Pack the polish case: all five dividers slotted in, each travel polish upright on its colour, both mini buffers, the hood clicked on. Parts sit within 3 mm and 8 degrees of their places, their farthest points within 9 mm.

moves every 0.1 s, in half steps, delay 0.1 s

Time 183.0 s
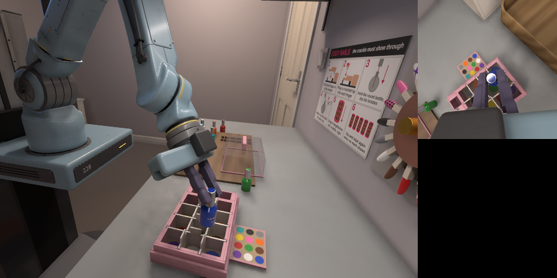C521 R508552318552573456434501424015e451446371

R505514496498498499500
hold
hold
hold
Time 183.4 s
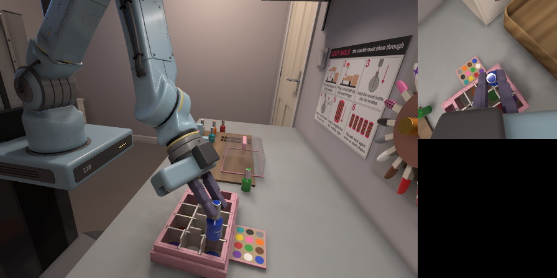C521 R510555316555570455436501423015e453449368

hold
R500508500499500498500
R501518498
R501534498
R500546500502502499500
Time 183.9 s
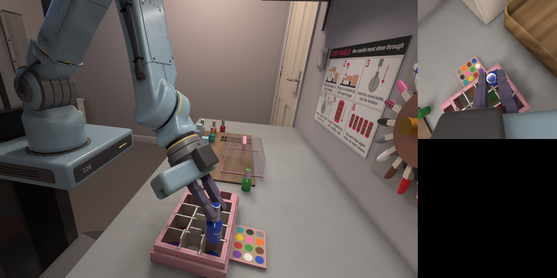C521 R510557316556570455436501423015e454450368

R500546500
R500538500500500500500
R500526500
R500518500500500500510
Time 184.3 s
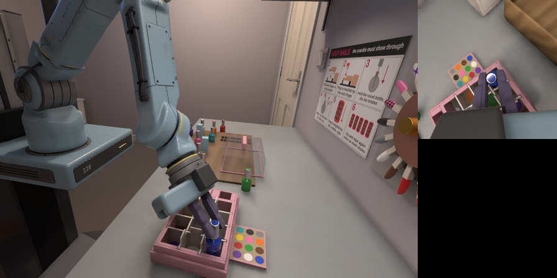C521 R510566316556570455436502423015e459456365

R498510501500500500508
hold
hold
hold
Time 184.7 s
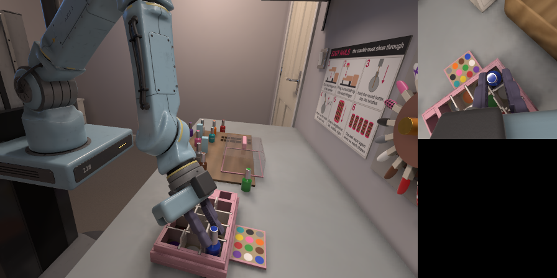C521 R510568316556570455436502423023e461458364

hold
R502486501
R505472505
R508458512
R511454524503498503504
